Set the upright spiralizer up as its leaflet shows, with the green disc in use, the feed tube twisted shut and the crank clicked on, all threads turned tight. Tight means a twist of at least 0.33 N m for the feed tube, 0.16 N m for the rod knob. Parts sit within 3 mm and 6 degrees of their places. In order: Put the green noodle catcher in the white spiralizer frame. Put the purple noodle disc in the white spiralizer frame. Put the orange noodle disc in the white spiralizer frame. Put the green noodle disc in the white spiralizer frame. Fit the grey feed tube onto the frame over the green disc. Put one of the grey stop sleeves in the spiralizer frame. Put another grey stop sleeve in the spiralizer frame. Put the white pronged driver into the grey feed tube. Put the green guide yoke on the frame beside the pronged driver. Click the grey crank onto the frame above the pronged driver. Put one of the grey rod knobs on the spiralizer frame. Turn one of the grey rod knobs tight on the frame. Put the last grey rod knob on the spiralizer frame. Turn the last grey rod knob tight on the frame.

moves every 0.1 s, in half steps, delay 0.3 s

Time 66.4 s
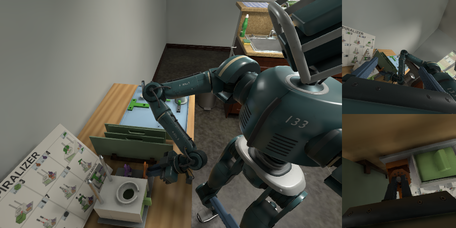C542 R477662342417555510487500401012e485603395 L504573271461510591582459540110e580618235

R500510500
R500512500
R500512500
R502512500
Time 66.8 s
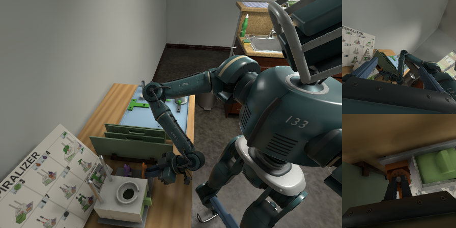C542 R476664343417555510487499401012e485604395 L504573271461510591582459540110e580618235

R502512500
R502512500e501500494
R500510500
R500510500
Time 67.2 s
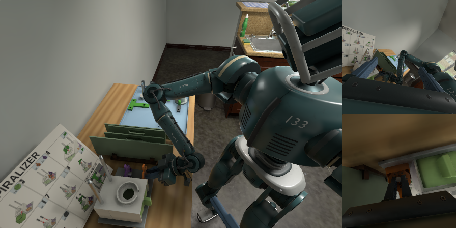C542 R476666342417555510487499401012e486606395 L504573271461511591582459540110e580618235

R500510500500500498500
R500500500500500500500
hold
hold
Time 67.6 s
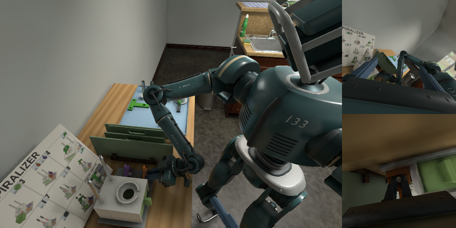C542 R476668343417554510487499401012e486606394 L504573271461510591582459540110e580618235

hold
hold
hold
R500500500500500498520
hold
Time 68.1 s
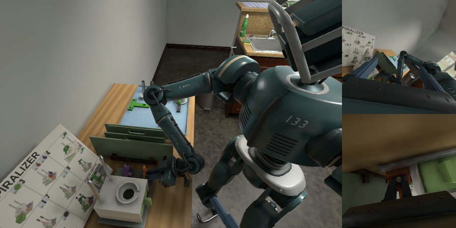C542 R476668343417555510488499401012e486606394 L504573271461510591582459540110e580618235

hold
hold
hold
hold
R516488498
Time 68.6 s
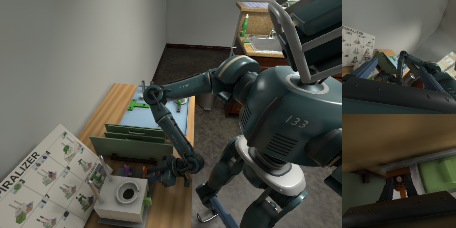C542 R476668343417555510488499401032e486606394 L504573271461510591582459540110e580618235

R536476497
R562462491e501482452
R578450491502500500500e499424402
R559432504514490499500e498390414
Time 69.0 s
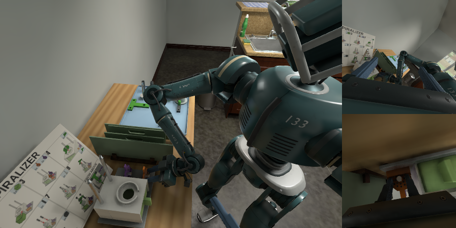C542 R478666342417555510488499401032e486606393 L504573271461511591582459540110e580618235

R522418523530478495500e492382475
R481418540542468488500e492366535
R446424550550462484500e499360581
R430432558553460481500e507384624
